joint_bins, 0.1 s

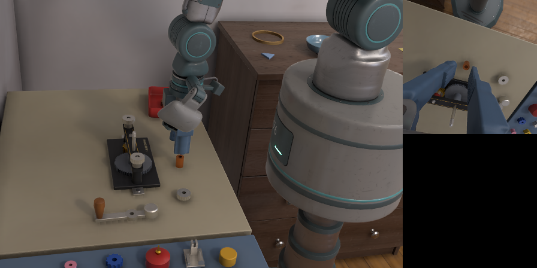R joints -14 33 133 0 14 7, 406 92 57, 0 0 -100, -11 99 0, 29. Torso joints 257. Base. Camera 523 991 652, -15 -84 -52, -99 11 10

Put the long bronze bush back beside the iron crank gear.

128 129 128 128 127 128 73 128 128 128 128
